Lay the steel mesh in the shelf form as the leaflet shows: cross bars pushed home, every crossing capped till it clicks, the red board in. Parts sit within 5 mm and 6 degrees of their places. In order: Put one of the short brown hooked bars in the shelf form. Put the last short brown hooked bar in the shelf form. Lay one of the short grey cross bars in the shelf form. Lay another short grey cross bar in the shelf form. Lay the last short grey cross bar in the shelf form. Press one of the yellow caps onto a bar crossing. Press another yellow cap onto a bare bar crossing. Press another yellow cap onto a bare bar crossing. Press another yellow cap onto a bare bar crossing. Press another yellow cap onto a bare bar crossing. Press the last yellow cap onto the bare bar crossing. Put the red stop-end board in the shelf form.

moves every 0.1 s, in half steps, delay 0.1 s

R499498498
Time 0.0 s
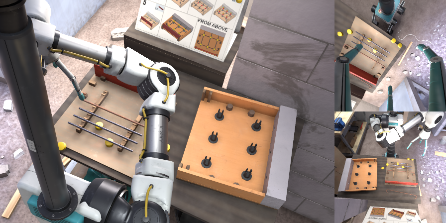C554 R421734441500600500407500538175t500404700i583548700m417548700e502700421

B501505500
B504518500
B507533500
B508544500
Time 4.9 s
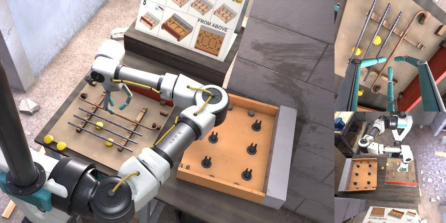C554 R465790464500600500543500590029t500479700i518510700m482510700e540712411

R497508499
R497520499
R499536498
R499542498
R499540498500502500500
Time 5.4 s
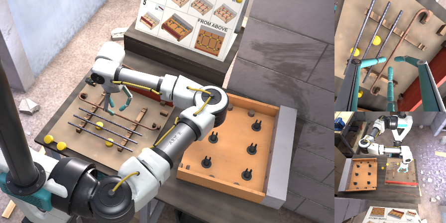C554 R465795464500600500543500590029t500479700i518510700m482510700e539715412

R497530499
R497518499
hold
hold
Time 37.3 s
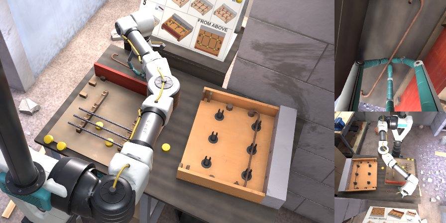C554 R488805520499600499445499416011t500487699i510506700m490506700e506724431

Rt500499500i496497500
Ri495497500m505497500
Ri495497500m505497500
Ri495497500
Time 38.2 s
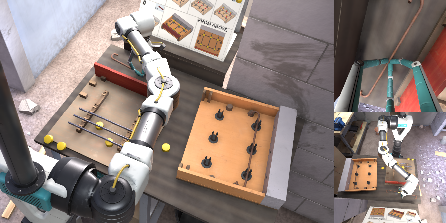C554 R488805520499600499445499416003t500488699i505503699m496503699e506724431

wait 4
R497500499
hold
hold
hold
R498500497
hold
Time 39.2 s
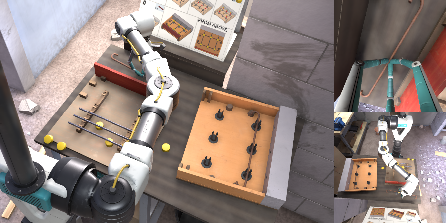C554 R488805521499600499445498416003t500488699i505503699m496504699e506724431

hold
hold
R497500499
R498500501
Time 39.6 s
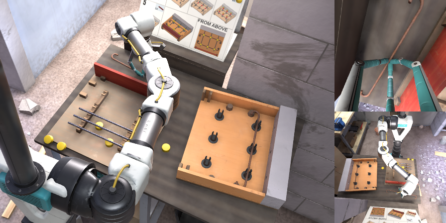C554 R488805520499600499445499416003t500488699i505503699m496503699e506724431

hold
R500500500
hold
Rm508494496
hold
hold
R499498498
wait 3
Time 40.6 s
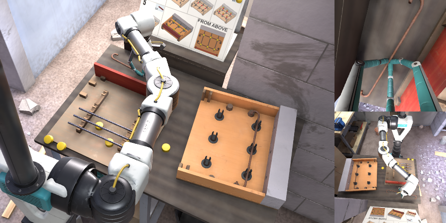C554 R488805521499600499445498416003t500488699i505504699m496504699e506724431

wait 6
R499496498
hold
hold
R496496498
R496496498
R496494498
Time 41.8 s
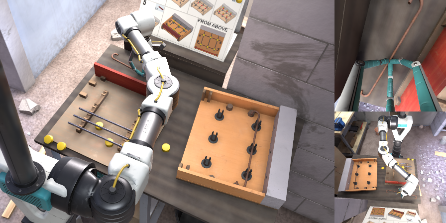C554 R488805521499600499445498416001t500490698i505503699m496503699e506723431

hold
R499492498
R499494498t500504499i491495496m509495496
R499492498t500505499i489495496m511494496
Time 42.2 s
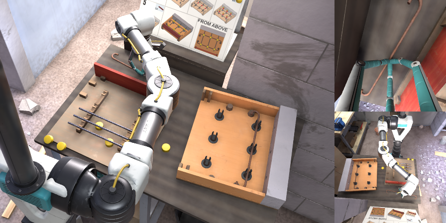C554 R489804521499600499445498416000t500492698i505501699m496502699e506723431

Rt500506498i488494495m512494495
R496494498t500498502i499501501m501501501
Rt500501502i498500501m502500501
R498498497t500502501
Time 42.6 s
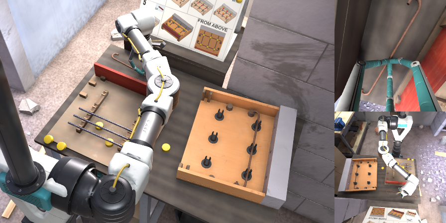C554 R488803521499600499445498416001t500491700i505502700m495502700e506723431

Rt500505500
Rt500507497i490495495m510495495
Rt500517493i477488489m523487489
Rt500511496i484492493m515492493
Rt500507497i488494495m512494495
Rt500502499i495498497m505497497
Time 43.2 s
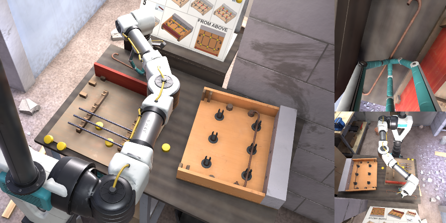C554 R489803521499600499445499416000t500494699i505502700m496502700e506723431

Rt500494500i504503499m495503499
Rt500490500i509506499m490506499
R497496499i509506500m491506500
hold
hold
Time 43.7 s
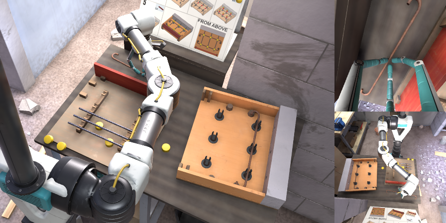C554 R489803521499600499445498416018t500484699i513508699m487508699e506723431

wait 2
R499500498
R500502500
R500508500500498500500
R500510500
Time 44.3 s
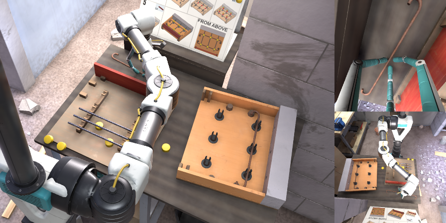C554 R489804521499600499445498416020t500484699i514508699m486508699e505723431

R499510498
hold
R498502497
Rt500501500i498499499m502499499
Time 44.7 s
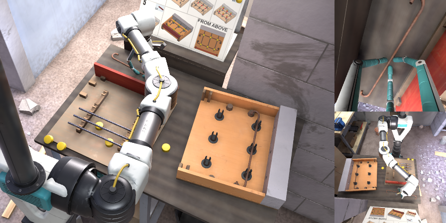C554 R489805522499600499446498416020t500484699i514508699m486508699e505724431

Rt500505499i493496498m507496498
Rt500508497i489494496m511493496
Rt500499501i502501501m497501501
Rt500495502i505502503m496502503
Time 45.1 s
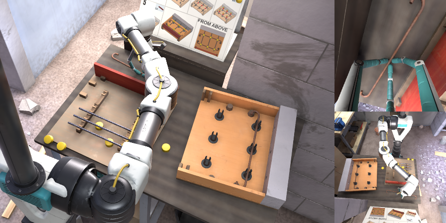C554 R489805522499600499446498416006t500488697i507505697m493505697e505724431

Ri501500503m499500503
Rt500497501
R499504498i496498500m504497500
R499504498i495497500m505497500
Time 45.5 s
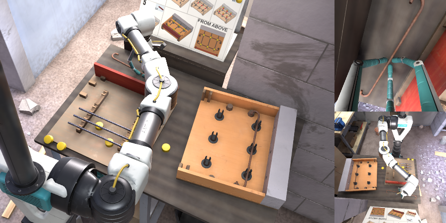C554 R489805521499600499446498416013t500484700i510506700m490506700e505724431

Ri495497500m505497500
Ri495497500m505497500
Rt500502500i497498499m503498499
Rt500514495i483490492m517490492
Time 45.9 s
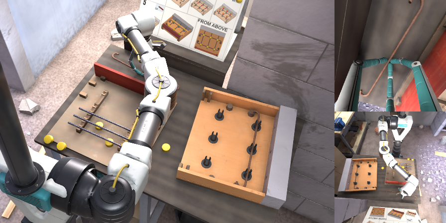C554 R489805521499600499446498416007t500484699i506503700m494504700e504724431

Rt500525490i470482483m531482483
Rt500529487i464479478m536479478
Rt500522491i471483483m529483483
Rt500516494i473485485m526485485
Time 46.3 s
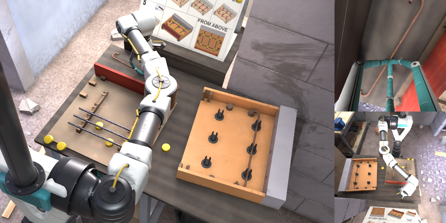C554 R489805522499600499446499416000t500492696i503502699m496502699e504724431

R498502497t500517494i472484484m528484484
R498500497t500518493i471483483m529483483
Rt500519493i470483483m530483483
R498496497t500520492i469482481m531482481
R498494497t500521492i467481481m532481481
R498490497t500522491i466480479m534481479
R498486497t500523490i465480478m535480478
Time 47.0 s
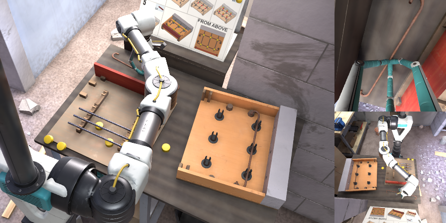C554 R489805522499600499446498416000t500492696i503502699m497502699e505724431

R498482497t500524490i464479477m536479477
R496482498
R496482498
R496484498
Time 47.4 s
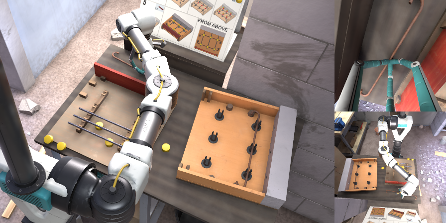C554 R489802522499600499446498416000t500492696i503502699m497502699e505723431

hold
hold
Rt500490505i501502501m499502501
Rt500494505i499501501m501501501
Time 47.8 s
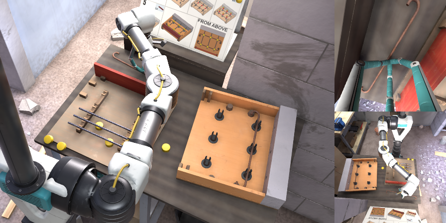C554 R489801522499600499446498416000t500493696i504501699m496501699e505722431

Rt500497504
Rt500503501i497500500m503500500
Rt500506500
Rt500506499
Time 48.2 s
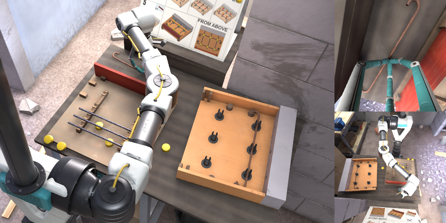C554 R489801522499600499446498416000t500492700i505502700m495502700e505722431

Rt500497499i504503499m496503499
Rt500491499i509505499m491505499
Rt500491500
Ri505503500
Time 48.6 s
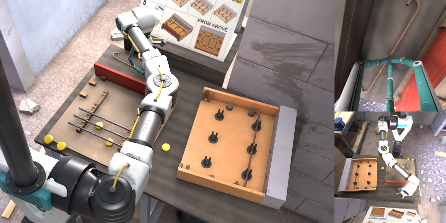C554 R489801522499600499446498416016t500485699i512507700m488507700e505722431

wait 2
R502496496
R509498492
R518502487
R529506482
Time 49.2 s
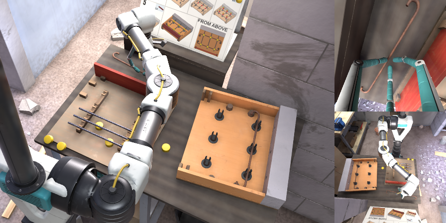C554 R490801521499600499446498416019t500484700i514508700m486508700e507722430

R531510481
R527512483
R516514488
R508514493
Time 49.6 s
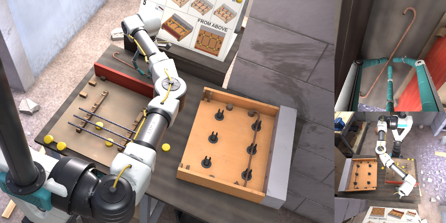C554 R495803519499600499446498416019t500484700i514508700m486508700e513724428

R500510496
R498506497
hold
hold
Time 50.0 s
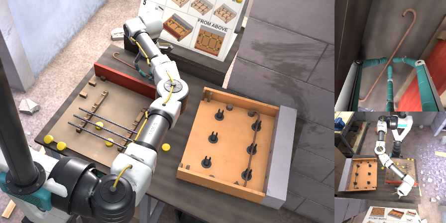C554 R496805518499600499446499416019t500484699i514508699m486508700e513724428

Rt500505500i496498500m505498500
hold
Rt500505500i496498500m505498500
Rt500499500i496497500m504497500
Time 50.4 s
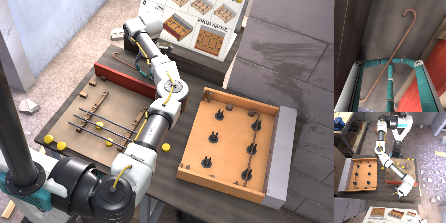C554 R496805518499600499446499416011t500487700i510506699m491506700e513724428

Rt500499500i496497500m504497500
Ri496497500m504497500
R496504498i495497500m505497500
R490504499i495497500m505497500
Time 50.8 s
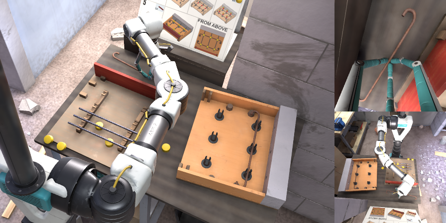C554 R496805518499600499446499416006t500486700i506504700m494504700e513724428

R482504501t500504499i495497498m505497498
R472504503499498498500t500513496i485492493m514492493
R461504505t500509497i491496495m508495495
R456502505500496500500t500507498m507496497
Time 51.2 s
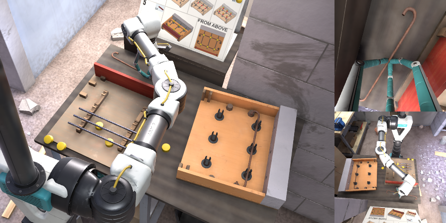C554 R493805519500600499447499415002t500488699i505503699m496503699e510725429

R454502505500496500500i492496497
R452502506500494500500m507495497
R450502507
R450502507500496500500
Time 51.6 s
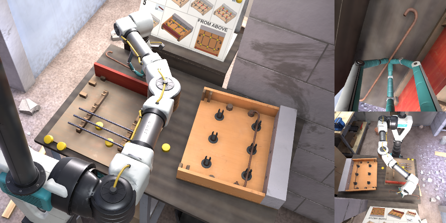C554 R486805520500600499449499414003t500488699i505503699m496503699e505725431

R452502506500496500500e459498513
R451502504500494500500
R451502504
R452504506500496500500
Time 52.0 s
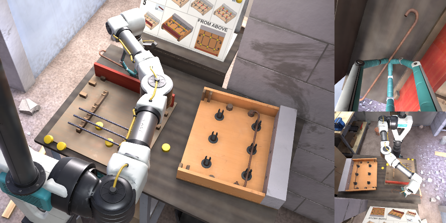C554 R478805522500600499451499413003t500488699i505503699m496503699e500724433

R452504506498496501500
R454504505498496501500
R457504503500496500500
R464504503500496500500
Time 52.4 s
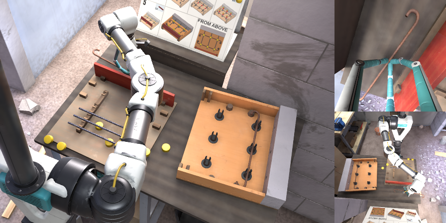C554 R471805523500600498453498412003t500488699i505503699m496503699e493725434

R475504501
hold
hold
hold
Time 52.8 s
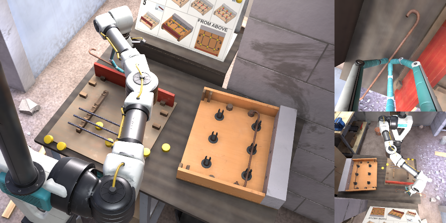C554 R469805523500600498453499412003t500488699i505503699m496503699e490725435

R495502496t500505498i494496497m506496497
R495498496t500502499i498498499m502499499
R493490497t500499500i501500500m499500500
R492480498t500499500i501501500m499501500
R478472506507500500500t500498500i502501500m499501500
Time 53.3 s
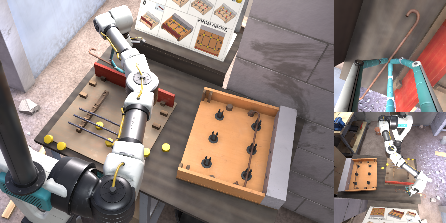C554 R468804523500600498454498411005t500486699i506504699m495503699e490724435

R461470517513504502500t500497500i503502500m497502500
R440478532519506500500t500494500i508505500m491505500
R423486540523508503500t500496500m491505500e465496507
R411494547527508502500t500499500i505503500e459500506
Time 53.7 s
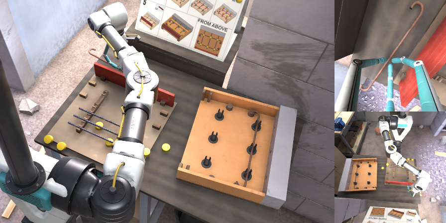C554 R460801529499600507451506413021t500481699i513508699m487508699e488723435

R410498548527508502500
R410500548528510504500
R410502548528510504500
R412502544530508503500
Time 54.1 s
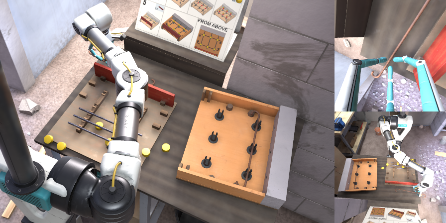C554 R445800538498597523446518418023t500482699i515509699m485509699e480724436

R418504538530508503500
R437508524527506502500
R459512509521504504500e520514495
R481510500514502503500
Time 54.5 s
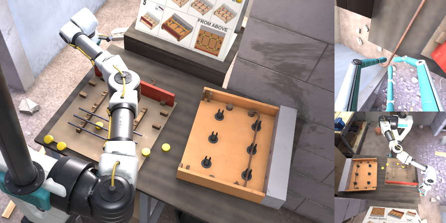C554 R433802545498593538443530424023t500482699i515509699m485509699e478727435

R492504495
hold
hold
R499498498
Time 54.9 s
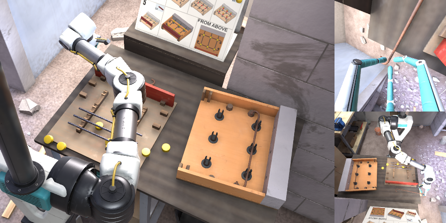C554 R432802544497591540442531425023t500482699i515509699m485509699e481727435

hold
hold
R499502498
R498506501
R498512504
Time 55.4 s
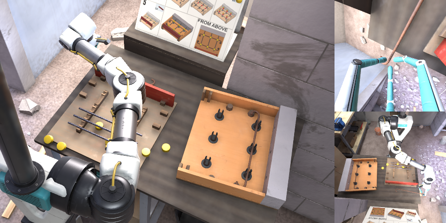C554 R432803545497591540442531425023t500482699i515509699m485509699e480727435

R496516505502498499500
R497518507
R500518507
R499516505
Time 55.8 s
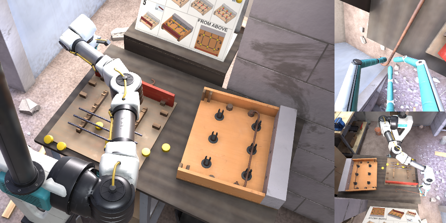C554 R432806546497591541443532424023t500482699i515509699m485509699e477729435

R498512504
hold
R499502498500500500500
Ri501500501
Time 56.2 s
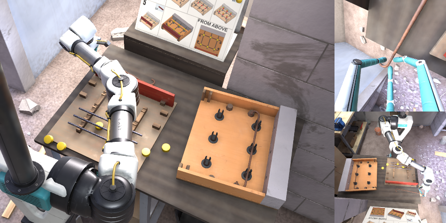C554 R432808547497591541443532424023t500482699i514509699m485509699e475730435

hold
Ri502501501
Rt500501500i499499500m502499500
Rt500503500i496497500m503498500
Rm503498500
Rt500503500i496498500m503498500
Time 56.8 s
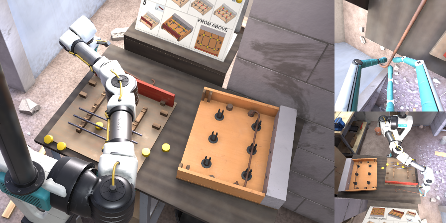C554 R432808547497591540443531424016t500484699i511506699m487508699e475731435

Rt500503500i496498500m503498500
Rt500503500i496498500m503498500
Rt500503500i496498500m503498500
Rt500503500i496498500m503498500
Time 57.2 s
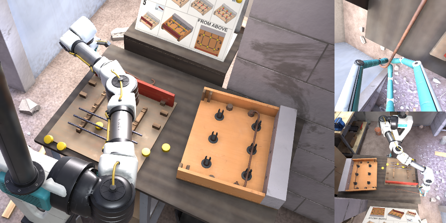C554 R432808547497591541443532424007t500488699i506504699m491505699e475731435

Rt500503500i496498500m504498500
Rt500504500i497498500m504498500
Rt500499500m504497500
Rm505497500
Rt500503499i495497498m504497498
R501492497t500507498i491496496m507496496
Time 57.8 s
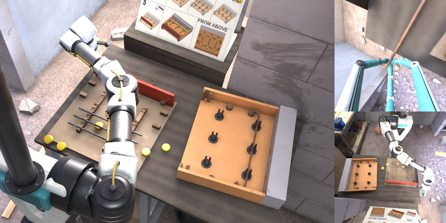C554 R432808547497591541443532424002t500489699i504501700m494504700e475731435

R501484497t500506499i493497497m505497497
R501474497i493497497m506496497
R500470496
R500470496t500505498i493497497
